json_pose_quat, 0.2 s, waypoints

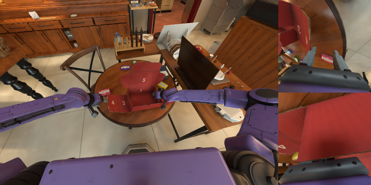R 530 -159 42, 57 31 -76, -19 95 24, 7. L 437 213 119, 37 -24 -90, -21 92 -33, 56. Base. Head -4 55. Camera 122 -5 660, 57 -4 -82, -7 -100 0
{"right": {"position": [0.530, -0.159, 0.042], "rotation": [0.315, -0.052, 0.936, 0.146], "gripper": 0.007}, "left": {"position": [0.437, 0.213, 0.119], "rotation": [0.171, -0.138, 0.964, -0.149], "gripper": 0.056}, "base": [0.000, 0.000, 0.000], "head": [-0.069, 0.959]}

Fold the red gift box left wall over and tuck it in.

{"right": {"position": [0.529, -0.151, 0.033], "rotation": [0.327, -0.078, 0.938, 0.088], "gripper": 0.000}, "left": {"position": [0.442, 0.195, 0.113], "rotation": [0.172, -0.133, 0.966, -0.143]}, "head": [-0.071, 0.958]}
